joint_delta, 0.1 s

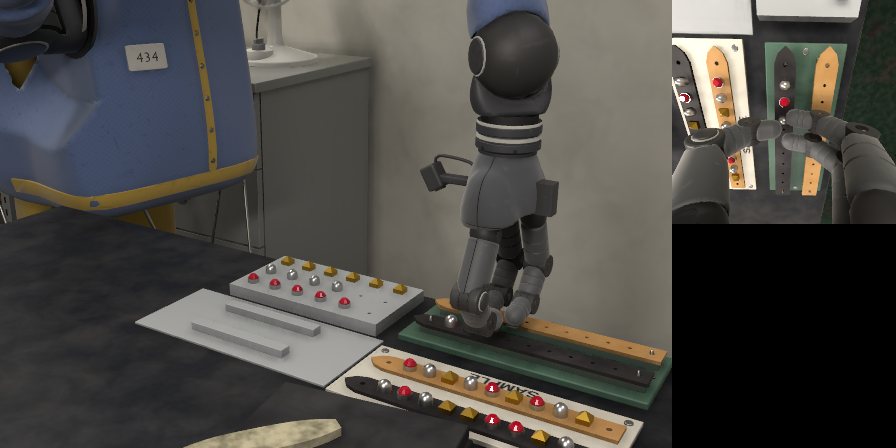R joints 116 21 -127 81 -67 27 50, 904 -156 35, 0 0 -100, -14 99 0, 2, tips 0 -15 159, 15 12 161, -15 8 159. Torso joints 443. Base. Camera 1312 -801 396, -66 68 -32, 72 70 0

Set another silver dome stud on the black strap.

R497500500500502497500498t500503499i500496498m500500500 B500500500
